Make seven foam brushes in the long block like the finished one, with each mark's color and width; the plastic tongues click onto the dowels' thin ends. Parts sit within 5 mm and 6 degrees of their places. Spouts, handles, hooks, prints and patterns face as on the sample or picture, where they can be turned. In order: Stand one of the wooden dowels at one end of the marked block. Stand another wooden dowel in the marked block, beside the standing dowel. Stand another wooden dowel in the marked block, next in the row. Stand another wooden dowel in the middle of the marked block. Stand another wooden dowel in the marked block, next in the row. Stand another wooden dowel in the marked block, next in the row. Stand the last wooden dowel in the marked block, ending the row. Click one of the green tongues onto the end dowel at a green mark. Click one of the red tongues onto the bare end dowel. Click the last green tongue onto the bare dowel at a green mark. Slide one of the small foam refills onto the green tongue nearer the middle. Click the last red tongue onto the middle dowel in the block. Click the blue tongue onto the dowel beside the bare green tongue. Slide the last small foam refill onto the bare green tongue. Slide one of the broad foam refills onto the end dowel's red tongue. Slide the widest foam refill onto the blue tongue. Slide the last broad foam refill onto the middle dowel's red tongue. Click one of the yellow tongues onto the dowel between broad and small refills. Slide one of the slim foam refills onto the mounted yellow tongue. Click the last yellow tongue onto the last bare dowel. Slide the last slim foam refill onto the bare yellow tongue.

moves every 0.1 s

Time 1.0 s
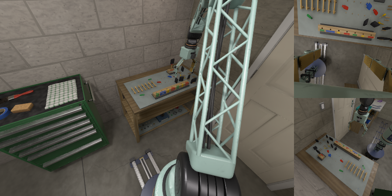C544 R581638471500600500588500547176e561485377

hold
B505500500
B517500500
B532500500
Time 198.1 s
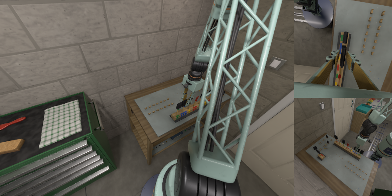C544 R579667411500600500453500588031e565475365

R500486500
R500479500500501501500
R500471500500504502500
R500467500501509502500
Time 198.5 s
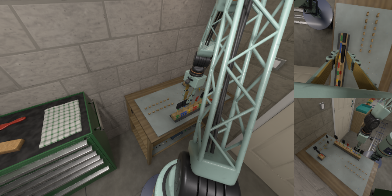C544 R579657411499600500456499590031e564470358

R502467503501513503500
R505471508501514504500
R513479520501515504500
R523490533501515504500
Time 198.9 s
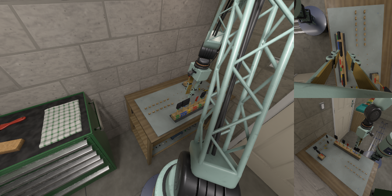C544 R583646417494600503477495597031e565464350

R531498543501515504500
R533501547502514504500
R532501547503514504500
R533501546503515503500
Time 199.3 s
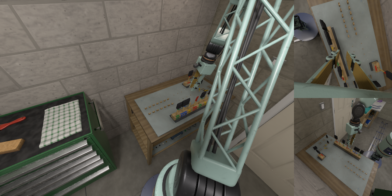C544 R596646435489599506498494600031e574472358

R534501547503515503500
R533500547504515503500
R533501547504515503500
R533502547504515503500
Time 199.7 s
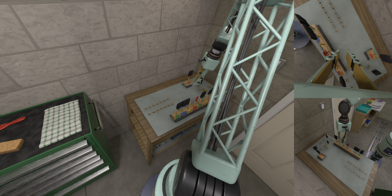C544 R610646455485598510520493598031e584482366

R533503547504515502500
R533504547504515502500
R532506546504516503500
R532510546504516503500
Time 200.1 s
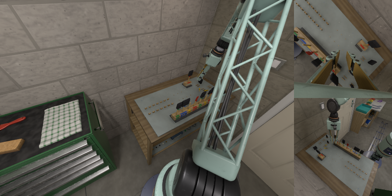C544 R622647472484598515539493592031e593494375

R532514545504515502500
R530517544504515502500
R530521544505515502500
R530524543505515502500
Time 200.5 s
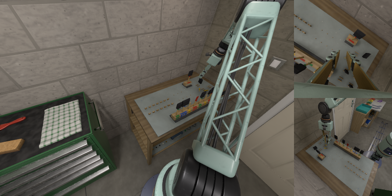C544 R637655493483596521560493579031e602510385

R530526543505516503500
R530527542504516503500
R529527542504515502500
R529527543505515502500
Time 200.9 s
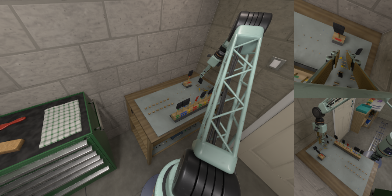C544 R648664508483595526575496566031e610532394

R529528543505516502500
R530528543505516502500
R527527541505515502500
R525525537505514502500
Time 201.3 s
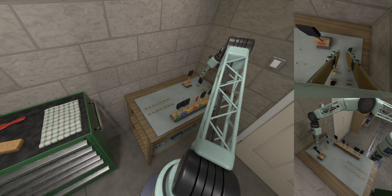C544 R662676527485594532589499546031e616558402

R522522532505513501500
R515521523505513501500
R508520513504513502500
R503515506504511502500
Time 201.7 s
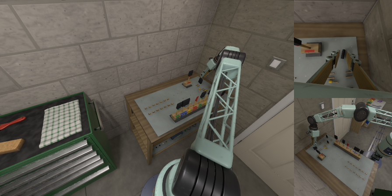C544 R667684534488592537596501529031e619576405

R501510503503507501500
R500504501
R500501500501501499500
hold
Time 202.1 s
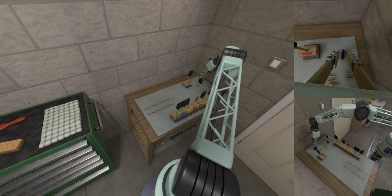C544 R667686535489591540597500525031e619573404

hold
hold
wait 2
R501508500
R501517500
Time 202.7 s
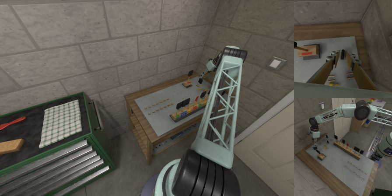C544 R667686535490591540597500525031e619574405

R500528500
R500533500
R500529500
R500522500
